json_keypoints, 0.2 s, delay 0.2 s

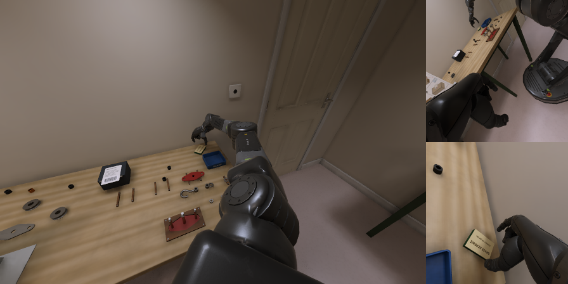R 421 -757 70, 1 -21 -98, 100 4 0, 48, tips 15 3 124, 15 90 125, 7 43 74, -10 41 66, -22 39 59. L 241 342 123, -1 0 -100, -18 98 0, 40, tips 15 -9 124, 15 -85 125, 7 -43 74, -10 -40 66, -21 -39 59. Base. Head -66 35. Camera 27 -82 626, 33 -74 -58, -91 -40 0
{"right": {"points": [420.1, -731.2, 187.8, 386.5, -757.9, 70.6, 454.9, -755.4, 70.4], "thumb": [14.7, 3.3, 124.2], "index": [15.2, 90.1, 125.5], "middle": [6.6, 43.4, 73.8], "ring": [-9.8, 40.6, 65.8], "little": [-21.7, 39.2, 59.4]}, "left": {"points": [242.1, 341.4, 242.7, 236.1, 371.3, 122.8, 246.7, 312.5, 122.6], "thumb": [14.9, -9.2, 124.2], "index": [15.2, -84.6, 125.3], "middle": [6.5, -43.3, 74.2], "ring": [-9.6, -39.9, 65.9], "little": [-21.0, -39.5, 59.0]}, "base": [0.0, 0.0, 0.000], "head": [-1.154, 0.617]}

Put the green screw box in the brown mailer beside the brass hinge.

{"right": {"points": [420.1, -728.9, 170.1, 386.5, -755.7, 53.0, 455.2, -753.1, 52.8], "thumb": [14.8, 3.0, 124.2], "index": [15.3, 90.3, 125.5], "middle": [6.6, 43.5, 73.3], "little": [-21.5, 39.2, 59.5]}, "left": {"points": [241.8, 341.6, 242.7, 235.8, 371.6, 122.9, 246.5, 312.6, 122.6], "thumb": [14.7, -9.0, 124.4], "index": [15.2, -84.8, 125.3], "middle": [6.6, -43.3, 74.3], "ring": [-9.7, -39.8, 65.8], "little": [-20.7, -39.5, 59.1]}, "base": [0.0, -0.2, 0.000]}
